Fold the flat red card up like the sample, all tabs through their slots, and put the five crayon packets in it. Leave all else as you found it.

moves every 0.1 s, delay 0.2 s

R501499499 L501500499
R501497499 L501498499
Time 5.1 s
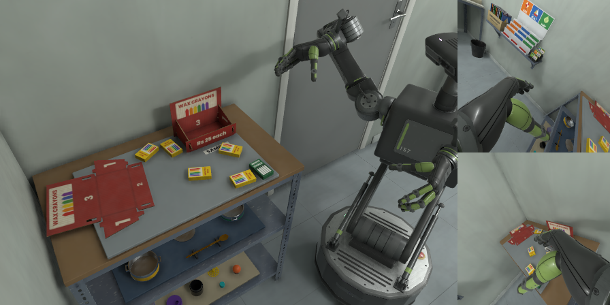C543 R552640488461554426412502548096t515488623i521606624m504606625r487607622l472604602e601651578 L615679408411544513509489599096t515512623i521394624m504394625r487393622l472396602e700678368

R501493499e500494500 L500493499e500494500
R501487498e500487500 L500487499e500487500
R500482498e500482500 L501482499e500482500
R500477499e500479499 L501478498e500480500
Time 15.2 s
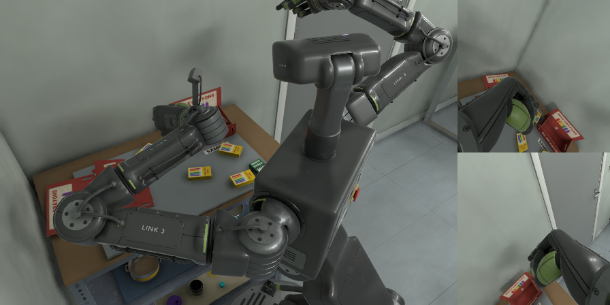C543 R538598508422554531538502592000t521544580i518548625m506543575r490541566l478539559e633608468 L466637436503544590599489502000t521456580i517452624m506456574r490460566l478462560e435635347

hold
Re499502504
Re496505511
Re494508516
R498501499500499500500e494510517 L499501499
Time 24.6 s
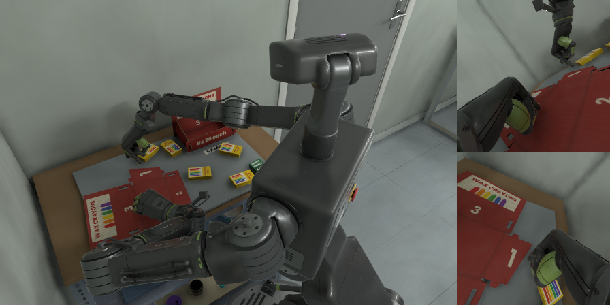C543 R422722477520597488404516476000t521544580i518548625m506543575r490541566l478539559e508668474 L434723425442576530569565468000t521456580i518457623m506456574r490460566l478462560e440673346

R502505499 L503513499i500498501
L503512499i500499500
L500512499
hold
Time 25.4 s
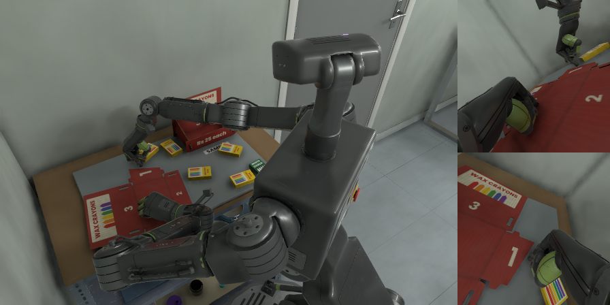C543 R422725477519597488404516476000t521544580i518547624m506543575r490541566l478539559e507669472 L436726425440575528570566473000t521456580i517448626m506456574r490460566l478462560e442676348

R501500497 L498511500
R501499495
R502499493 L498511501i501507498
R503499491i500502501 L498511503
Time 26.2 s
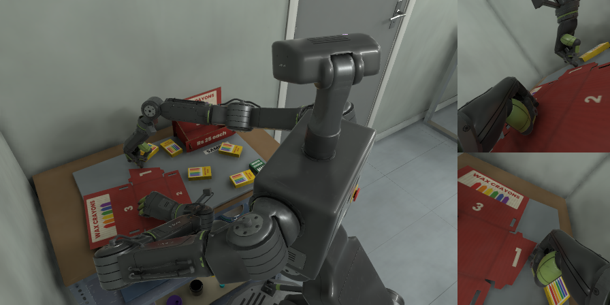C543 R424725475519598490404516478000t521544580i517550625m506543575r490541566l478539559e511672475 L436726425439575528570566473000t521456580i517449626m506456574r490460566l478462560e442677348

R502483484 Li502510496
R503482482i500497499 L500512503
R504484479 L500512504i502510496
R504490480i501496499 Li501509497
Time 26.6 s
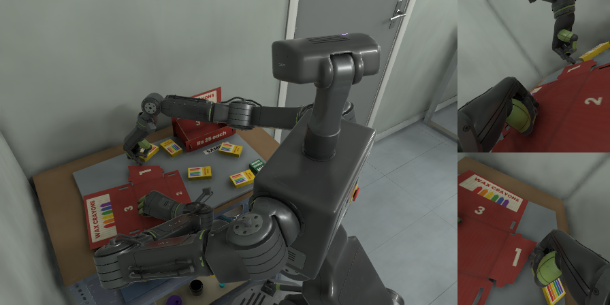C543 R425719474518598490404516478000t521544580i517551625m506543575r490541566l478539559e512671478 L436726426439575527570567473000t521456580i517450625m506456574r490460566l478462560e442677349

R504498484i501496499 Li501508497
R501497497i500499500 Li502510496
Ri500501500 Li502512496
Li502514495
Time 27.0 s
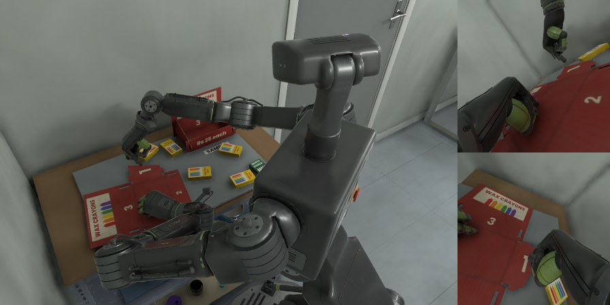C543 R426715467519598489404516477000t521544580i518546624m506543575r490541566l478539559e513672478 L436726426440575528570566473000t521456580i517448626m506456574r490460566l478462560e442677349

Li503515494
hold
Ri499502501
hold
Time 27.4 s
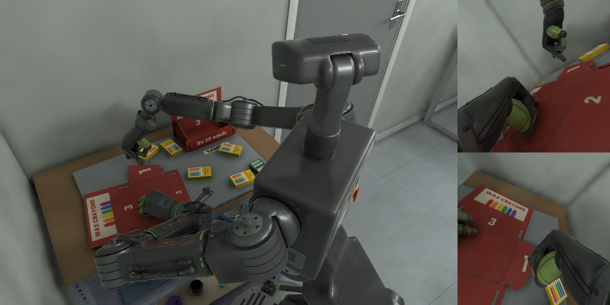C543 R426714468519597488404516477000t521544580i518545624m506543575r490541566l478539559e513672478 L435726426439574528570567474000t521456580i519449626m506456574r490460566l478462560e442677349

R499500501
R499500502i500502501
Li500514494
Li500515494
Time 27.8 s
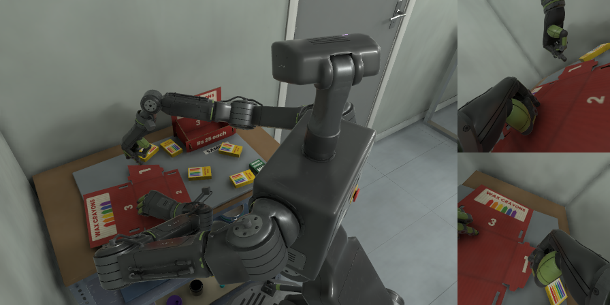C543 R425714468519597488404516477000t521544580i517546624m506543575r490541566l478539559e513672478 L435726426439574528570567474000t521456580i520450625m506456574r490460566l478462560e442677349

hold
R500500502 Li495515494
R498500507
R496501512 L502512499497501498500i498514494
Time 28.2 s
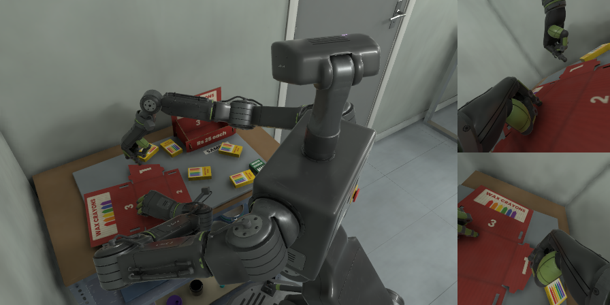C543 R425714468519597488404516477000t521544580i518548625m506543575r490541566l478539559e513672478 L435726427440574529570567474000t521456580i523452625m506456574r490460566l478462560e442677349

R494506517
R492513519 Li504516493
R493519515
R496521506
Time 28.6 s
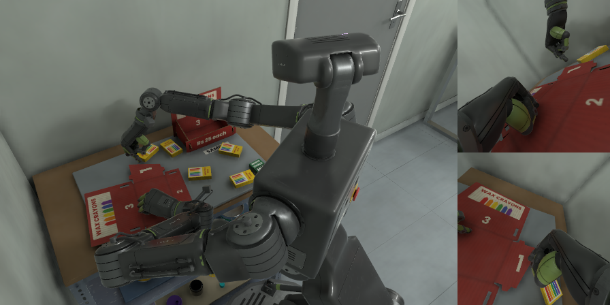C543 R423718476519597488404516477000t521544580i518548625m506543575r490541566l478539559e509668475 L436726428440575529570566473000t521456580i517451625m506456574r490460566l478462560e442677350

R500515498
R502507492 Li504516493
R503500490
R504495487
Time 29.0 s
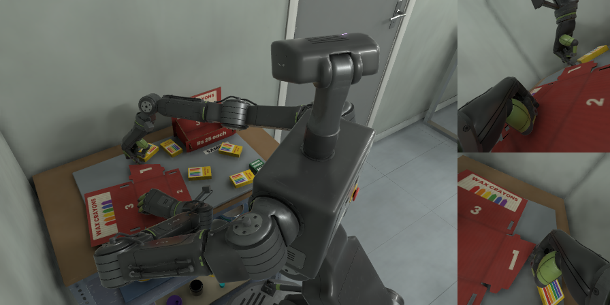C543 R422724477519597488404516477000t521544580i517548625m506543575r490541566l478539559e508669473 L436726428440575529570566473000t521456580i517451625m506456574r490460566l478462560e442677350

R504490487
R504487486e506501508
R504486483499500499500i500498499e505500508 L500513499
R504486480
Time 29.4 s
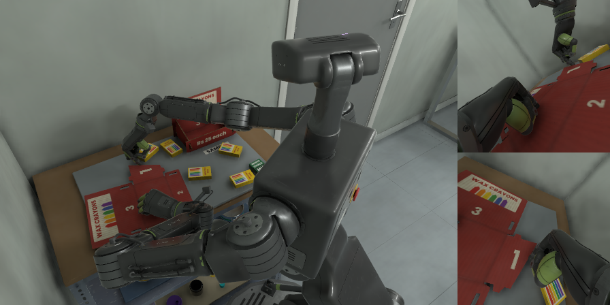C543 R423721474519598489404516477000t521544580i517549625m506543575r490541566l478539559e511670476 L436725427440575528570566473000t521456580i517454624m506456574r490460566l478462560e442676349

R504487473i500498499
R504489468 Li503512495
R504494467i500502501
R502493473i500501501
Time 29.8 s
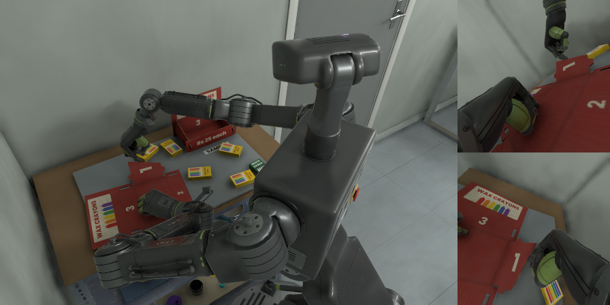C543 R425713465519598489404516477000t521544580i518544623m506543575r490541566l478539559e512671478 L436725427440575528570566473000t521456580i517454624m506456574r490460566l478462560e442677349

R502498477
R504503479
R505509480i499503501
R506514482i499504501 Li502511495
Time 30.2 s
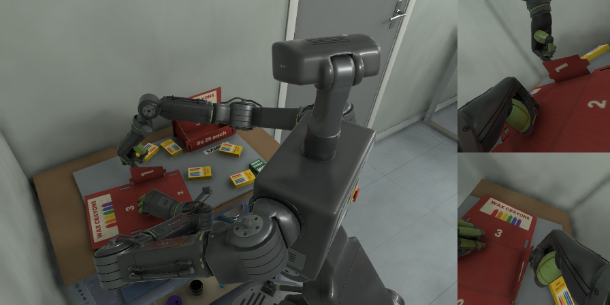C543 R426712454519597489404516477000t521544580i518545623m506543575r490541566l478539559e512673477 L436725427440575528570566473000t521456580i517454624m506456574r490460566l478462560e442677349

R506518484i499504501
R506520486i499504501 Li502510496
R505517489 Li501510496
R503512493
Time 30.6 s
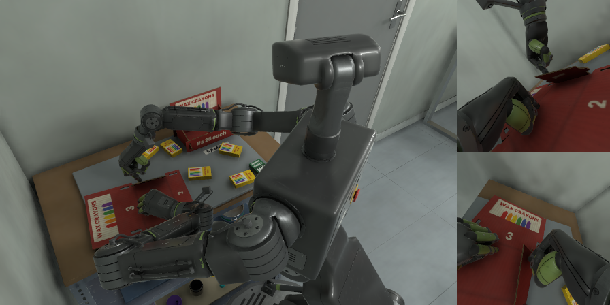C543 R428718447519597489404516477000t521544580i518546624m506543575r490541566l478539559e514679475 L436725426440575528570566474000t521456580i519455624m506456574r490460566l478462560e442676349

R501507498i499505501
hold
Li499509496
R500500501i499506502
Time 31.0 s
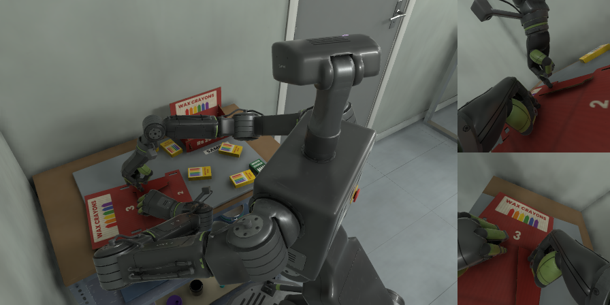C543 R429723444519597489404516477000t521544580i517546624m506543575r490541566l478539559e515681475 L436725426440575528570566474000t521456580i520455624m506456574r490460566l478462560e442676349

hold
Li501508496
Li501508497
Ri499504501 Li500508497
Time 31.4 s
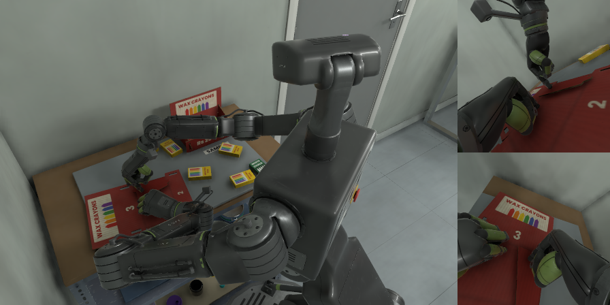C543 R430723445519597488404516477000t521544580i517549625m506543575r490541566l478539559e515681475 L436725427440575528570566473000t521456580i517454624m506456574r490460566l478462560e442677349

Li501509496
Ri499503501
hold
Ri499503501
Li501511496
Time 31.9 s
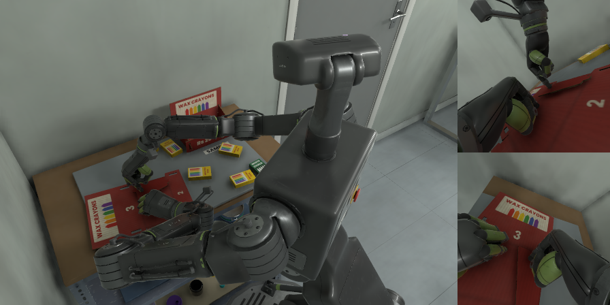C543 R430723445519597488404516477000t521544580i517549625m506543575r490541566l478539559e515681475 L436726427440575528570566473000t521456580i517452624m506456574r490460566l478462560e442677349

R499501501
R499498502i499502500
R498494504 Li501509496
R496486509
R495478513
R493473517i500499500
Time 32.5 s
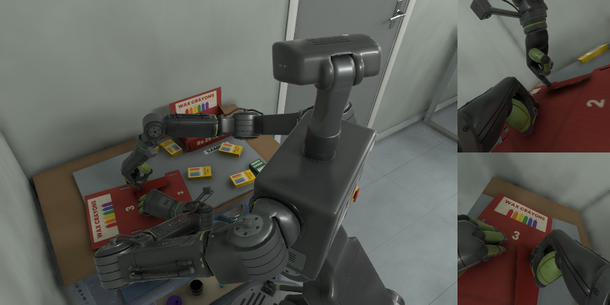C543 R429720446519597488404516477000t521544580i517550625m506543575r490541566l478539559e514679475 L436726427440575528570566473000t521456580i517452624m506456574r490460566l478462560e442677349

R492471519
R492472517i500497500 Li500509497
R493474514
R496482509 Li501509496
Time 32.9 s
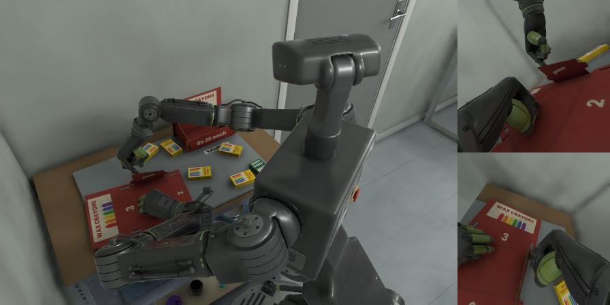C543 R425706454519597488404516477000t521544580i517549625m506543575r490541566l478539559e512672477 L436726427440575528570566473000t521456580i517452625m506456574r490460566l478462560e442677349

R498491506 Li501510496
R499497503
hold
hold
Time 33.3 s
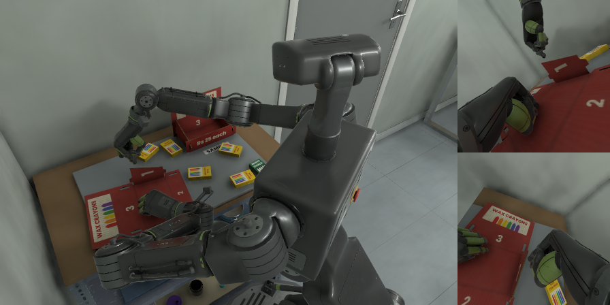C543 R425702456519597488404516477000t521544580i517547624m506543575r490541566l478539559e510668477 L436726427440575528570566473000t521456580i517452624m506456574r490460566l478462560e442677349

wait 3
R499501501
hold
hold
R500500500
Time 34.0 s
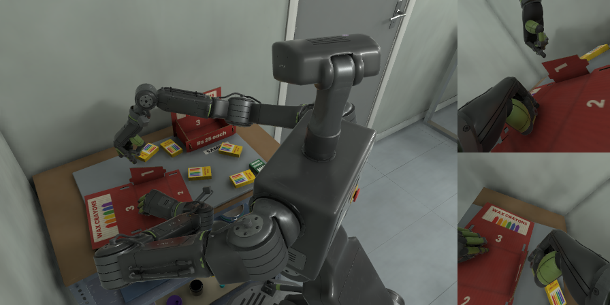C543 R424702457519597488404516477000t521544580i517547624m506543575r490541566l478539559e510668477 L436726427440575528570566473000t521456580i517453624m506456574r490460566l478462560e442677349

Li501509497
L499511500
R501501500500499502500 L498508500
R502501498500498505500 L497503500498500498500i500507497e498495501
R504501495499497510500e515513512 L499494498500498495500i500507497
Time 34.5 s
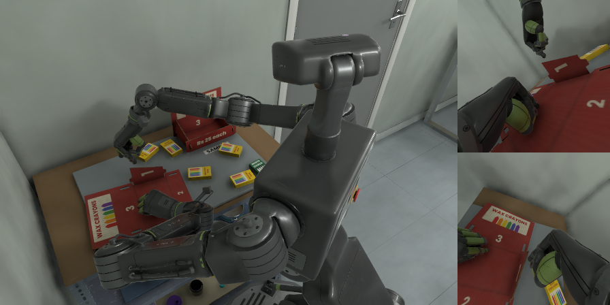C543 R424702456519598488404516477000t521544580i517547624m506543575r490541566l478539559e511669477 L436725427440575528570566473000t521456580i517454624m506456574r490460566l478462560e442676349

R506501492498495514500 L501486495502495492500i501506497
R509502489498494517500 L505482490505490486500
R510502487499494518500 L510483486507486479500i499500500
R510504486499495518500 L513488482508484475500i499497501e500503486
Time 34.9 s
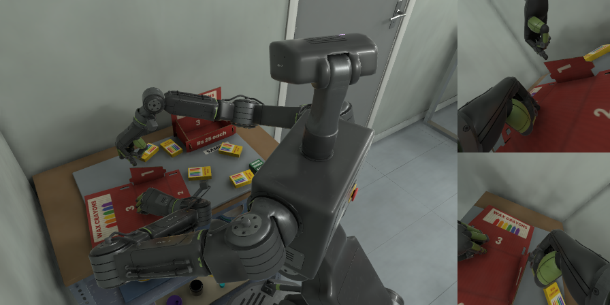C543 R425704454503599487404500471000t521544580i517547624m506543575r490541566l478539559e519677483 L436722425447580526578559479000t521457581i518458622m506456574r490460566l478462560e440674347

R508506486498495518500 L514491479509483473500e501504484
R508508486498494517500 L515494477509482473500e502507481
R508510486498494517500 L517496476509482473500e504509479
R508512487498494518500 L518498475509483473500i500498501e505509475
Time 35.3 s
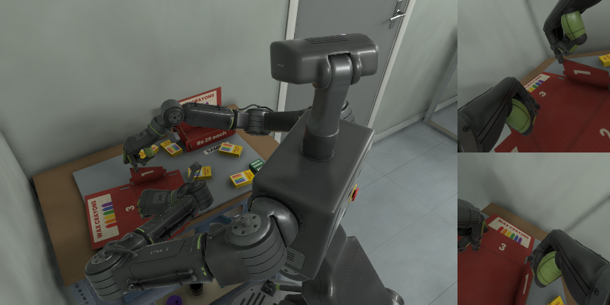C543 R428706448477596485411473463000t521544580i517547624m506543575r490541566l478539559e530688485 L442717417474592528597525506000t521457580i518456623m506456574r490460566l478462560e441676339

R508513487498494518500 L518500474509483473500e507509471
R508515488499494517500 L518502474508482473500e508508468
R507516489499494516500 L517503475508483473500i499498501e510505466
R505517492498495514500 L516505477509483473500e511503462
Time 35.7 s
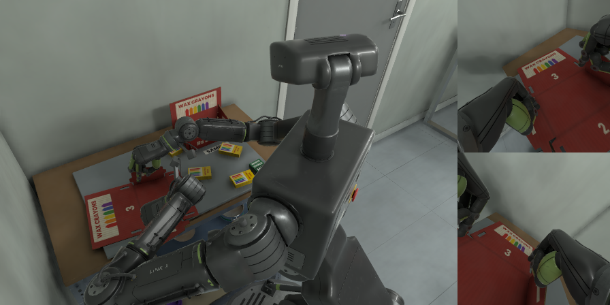C543 R430711442454587479425450456000t521544580i517547624m506543575r490541566l478539559e541698483 L451717406504592538593483533000t521456580i518454624m506456574r490460566l478462560e444680327

R504517495499497511500 L514507479509483474500e512500461
R502514497500499506500 L512508482507486478500
R502511498500499502500 L510508486506489483500
R501510498 L507509491504493489500
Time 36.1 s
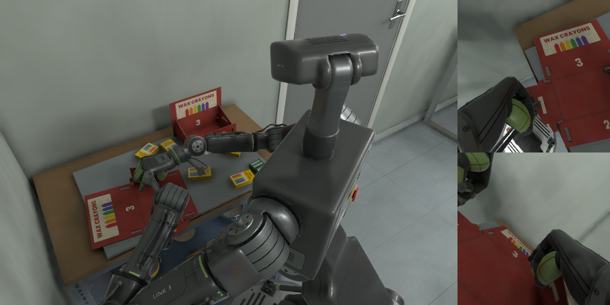C543 R432719438440576475438437453000t521544580i517546624m506543575r490541566l478539559e546703481 L458719397526580553567445550000t521456580i517453624m506456574r490460566l478462560e449681311

R501511499 L505510495501497495500
R502513500 L503511498
R503514501 L502512499
R503513500 L501509500
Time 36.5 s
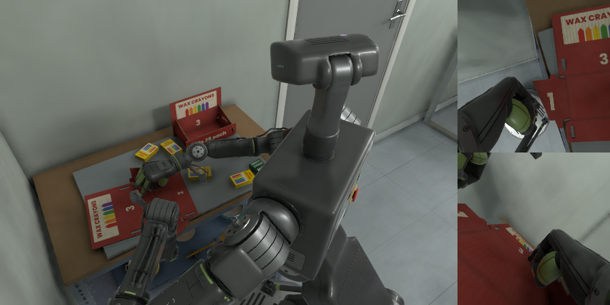C543 R432725438440576475439436453000t521544580i517547624m506543575r490541566l478539559e547704479 L461724394532574560553434553000t521456580i517453624m506456574r490460566l478462560e452681305

R504513499500500500500 L501505500
R503513499
hold
hold
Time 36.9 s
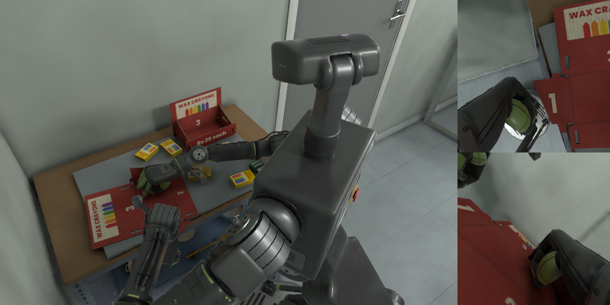C543 R433726438438575474440435453000t521544580i517551625m506543575r490541566l478539559e548706477 L462727394532574559554434553000t521456580i517453624m506456574r490460566l478462560e453682304

Ri501496499
hold
Ri501495498 L499500501
Ri501494498 L498500501
Ri501494498
Ri501495498
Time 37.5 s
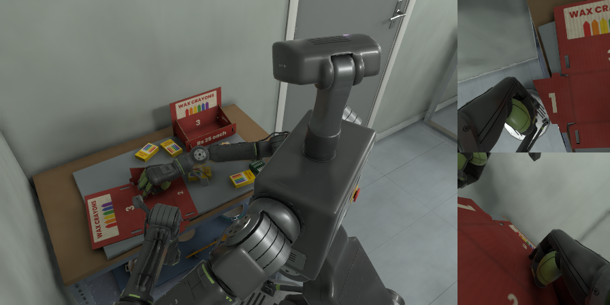C543 R433727438438574474441435453000t521544580i517552626m506543575r490541566l478539559e548706477 L462727394532574559554434553000t521456580i517453624m506456574r490460566l478462560e453682305

Ri501494498
hold
Ri501491497 L499500501
R500513498 L498500503
R500514498 L497499506
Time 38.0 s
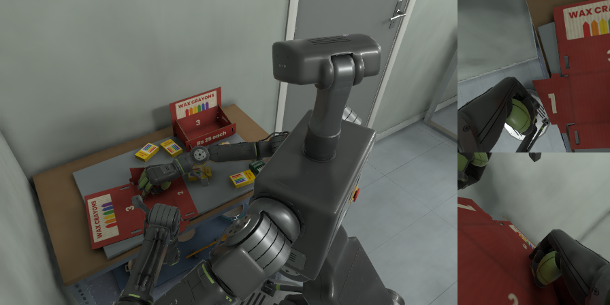C543 R433727438438574474441434453000t521544580i516552626m506543575r490541566l478539559e548706477 L461727394532574559554434553000t521456580i517453624m506456574r490460566l478462560e453682305

R501515499i502491497 L497498509
R500516498i502490497 L496496510
R500515498i502490497 L496493508
Ri502488496 L494489509501500500500
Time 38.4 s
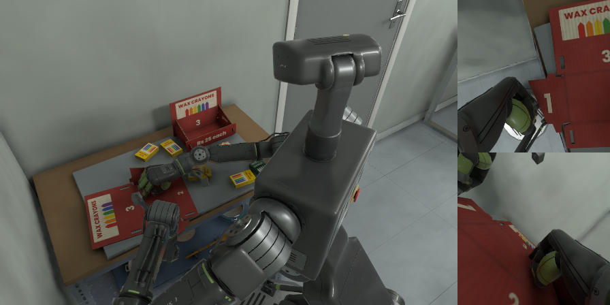C543 R433727438438574474441434454000t521544580i517552626m506543575r490541566l478539559e548707477 L461726397532574559554434553000t521456580i517452625m506456574r490460566l478462560e452683308

Ri502487495 L493485511
Ri502486495 L491483513
Ri503485494 L489482516
L485482519
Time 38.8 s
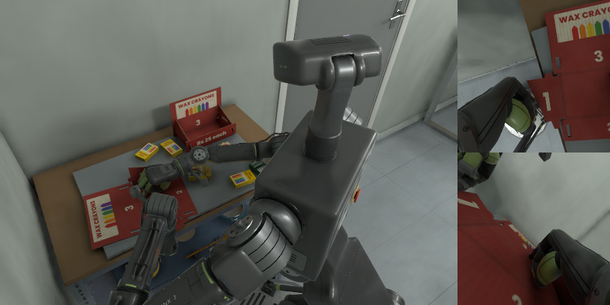C543 R432727439437574475441434454000t521544580i516553626m506543575r490541566l478539559e548706476 L459720400533574559554434553000t521456580i517454624m506456574r490460566l478462560e450682312

L481484521i500498501
L482487518i500498501
Ri500482493 L483489515
L485493515
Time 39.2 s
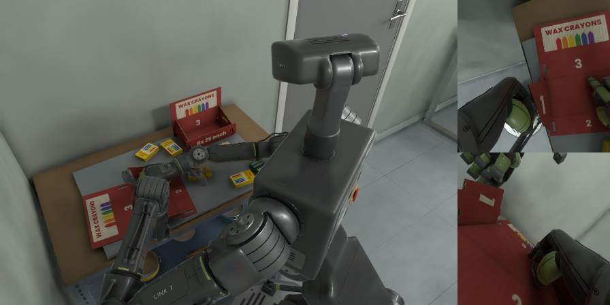C543 R431727440437574475441434454000t521544580i520553626m506543575r490541566l478539559e548706477 L452714408533574559554434553000t521456580i517452625m506456574r490460566l478462560e446681320

Ri500480492 L487498515
Ri499480492 L490505515
Ri501481492 L492510516i499499500e498501514
Ri504481492 L493515517
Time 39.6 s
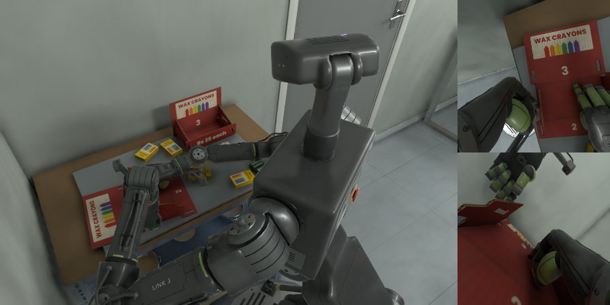C543 R431727439437574475441434454000t521544580i517550625m506543575r490541566l478539559e548706476 L447714415533574559554434552000t521456580i518453624m506456574r490460566l478462560e444681327

L493519517i499497501
Ri505480492 L495518513i499497501
Ri504481492 L497513508i499496501
L499507504
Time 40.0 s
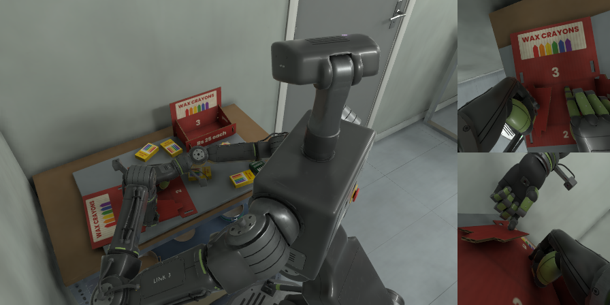C543 R431727439437574475441434454000t521544580i517550625m506543575r490541566l478539559e548706476 L444721421533573560554434552000t521456580i517453624m506456574r490460566l478462560e445683332

hold
Li499498501
Li499497501
Li499498501
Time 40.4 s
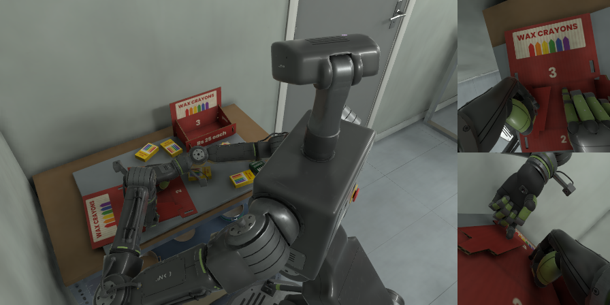C543 R431726439437574475441434454000t521544580i517550625m506543575r490541566l478539559e548706476 L443723422532573560554434552000t521456580i517454624m506456574r490460566l478462560e445684333

Ri505481492 Li499495502
hold
Ri505480491 Li499494502
hold
Ri505479491 Li499493502
Ri506478490
hold
Li498493502
Ri505479490 Li498492502
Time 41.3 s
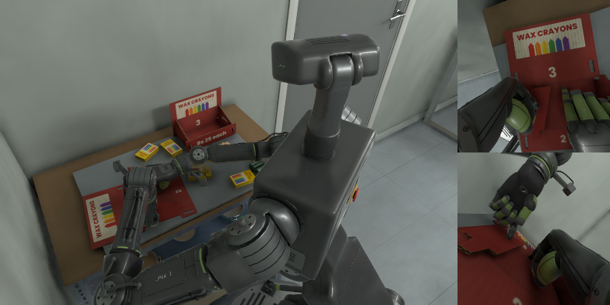C543 R431726439437574475441434454000t521544580i517549625m506543575r490541566l478539559e548706476 L443723422532573560554434552000t521456580i517454624m506456574r490460566l478462560e445684333

hold
Ri506478489
Ri506477489 Li498491502
hold
Ri506476488 L501497498
Ri506475488 L502490494i498490503
L504482489i498491502
Ri507475487 L507475485
